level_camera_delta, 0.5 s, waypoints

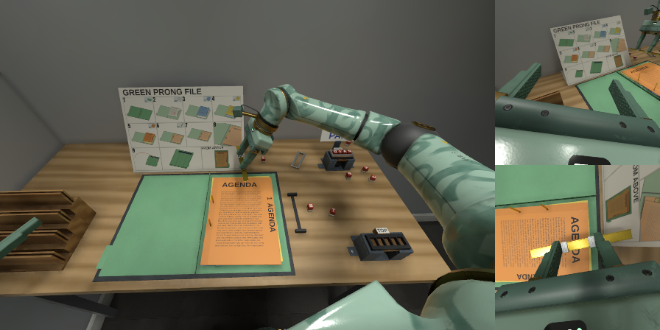R -17 424 442, -49 87 -9, -18 1 98, 53. L -454 313 188, 33 7 94, 88 35 -33, 110. Base. Head -22 46. Camera 546, 0 72 70, 100 0 0

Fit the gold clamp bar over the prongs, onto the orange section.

R498499499500500500490 L499500499500500500500 B469570469
